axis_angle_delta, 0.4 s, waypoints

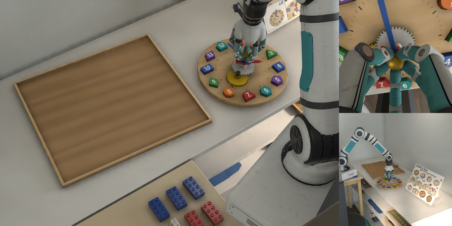R 452 -318 92, 0 0 -100, -99 -11 0, 21, tips 0 -18 146, 17 -6 147, 11 15 147, -11 15 147, -18 -6 146. Base. Camera -101 772 1316, 38 -48 -79, -77 -64 2

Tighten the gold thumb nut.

position: 0.0 0.0 0.0; rotation: 0.00 0.01 -1.00 33.9; gripper: 0.6; thumb: 0.0 1.0 -0.5; index: -1.4 0.6 -0.8; middle: -0.9 -1.2 -0.8; ring: 0.9 -1.2 -0.8; little: 1.2 0.3 -0.7
base: 0.0 0.0 0.0
